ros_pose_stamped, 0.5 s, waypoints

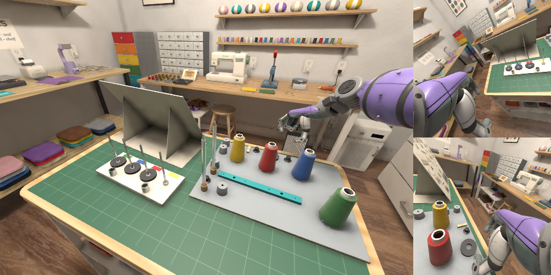R 644 -405 110, -5 29 -96, 99 16 -1, 36, tips 15 12 112, 15 81 112, 6 43 74, -10 41 65. L 401 417 317, 0 0 -100, -100 0 0, 40, tips 15 -9 116, 15 -84 116, 7 -43 74, -10 -40 66. Base. Camera 205 -17 431, 83 -16 -54, -19 -98 0
right_pose: {position: {x: 0.6444, y: -0.4053, z: 0.1099}, orientation: {x: -0.641, y: -0.754, z: -0.092, w: 0.114}}
right_gripper: {position: 0.0356}
right_thumb: {thumb_x: 0.0150, thumb_y: 0.0118, thumb_z: 0.1121}
right_index: {index_x: 0.0153, index_y: 0.0814, index_z: 0.1125}
right_middle: {middle_x: 0.0061, middle_y: 0.0434, middle_z: 0.0742}
right_ring: {ring_x: -0.0102, ring_y: 0.0407, ring_z: 0.0655}
left_pose: {position: {x: 0.4012, y: 0.4170, z: 0.3165}, orientation: {x: 0.708, y: -0.706, z: 0.000, w: 0.001}}
left_gripper: {position: 0.0396}
left_thumb: {thumb_x: 0.0149, thumb_y: -0.0094, thumb_z: 0.1156}
left_index: {index_x: 0.0150, index_y: -0.0845, index_z: 0.1162}
left_middle: {middle_x: 0.0066, middle_y: -0.0434, middle_z: 0.0742}
left_ring: {ring_x: -0.0103, ring_y: -0.0400, ring_z: 0.0659}
base: {forward: 0.0000, left: 0.0000, turn_left: 0.000}

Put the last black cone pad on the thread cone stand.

right_pose: {position: {x: 0.6667, y: -0.3853, z: 0.0459}, orientation: {x: -0.615, y: -0.763, z: -0.129, w: 0.150}}
right_gripper: {position: 0.0358}
right_thumb: {thumb_x: 0.0151, thumb_y: 0.0117, thumb_z: 0.1116}
right_index: {index_x: 0.0153, index_y: 0.0817, index_z: 0.1129}
right_middle: {middle_x: 0.0061, middle_y: 0.0437, middle_z: 0.0746}
right_ring: {ring_x: -0.0102, ring_y: 0.0398, ring_z: 0.0664}
left_pose: {position: {x: 0.4011, y: 0.4181, z: 0.3172}, orientation: {x: 0.708, y: -0.706, z: 0.001, w: 0.001}}
left_gripper: {position: 0.0393}
left_thumb: {thumb_x: 0.0152, thumb_y: -0.0092, thumb_z: 0.1150}
left_index: {index_x: 0.0150, index_y: -0.0846, index_z: 0.1163}
left_middle: {middle_x: 0.0066, middle_y: -0.0434, middle_z: 0.0743}
left_ring: {ring_x: -0.0103, ring_y: -0.0399, ring_z: 0.0654}
base: {forward: -0.0002, left: -0.0001, turn_left: 0.000}
